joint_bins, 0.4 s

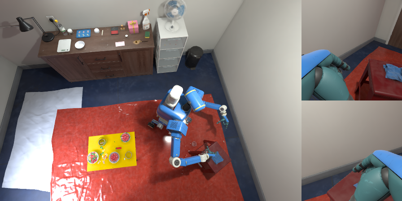R joints 38 75 -54 110 87 -18 51, 570 -162 158, 0 76 -65, 100 1 0, 70, tips 15 -13 123, 15 102 125, 6 44 75. L joints 14 18 10 109 56 -78 27, 567 173 155, 0 -77 -64, -100 0 0, 72, tips 15 12 123, 15 -105 124, 6 -44 74. Torso joints 271. Base. Camera -53 -542 1821, -18 30 -94, 85 52 0

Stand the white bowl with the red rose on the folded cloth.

129 128 128 130 120 127 136 186 128 128 128 128 128 128 128 128 128 127 128 130 129 130 128 127 190 128 128 128 128 128 128 128 128 128 128 99 124 119
